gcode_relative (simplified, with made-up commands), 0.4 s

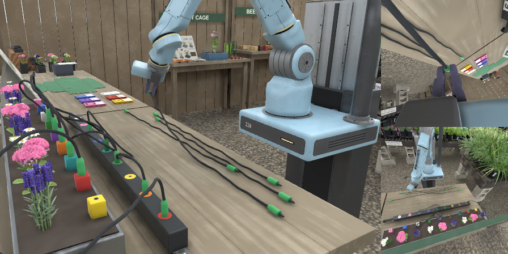R 461 -221 131, 5 -48 -88, 87 -40 27, 10. Base. Camera 886 800 352, -47 -83 -30, -87 49 0

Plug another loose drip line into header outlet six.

G91 G1 X49.0 Y37.6 Z26.5 A16.3 B-17.6 C-13.2 S0.1
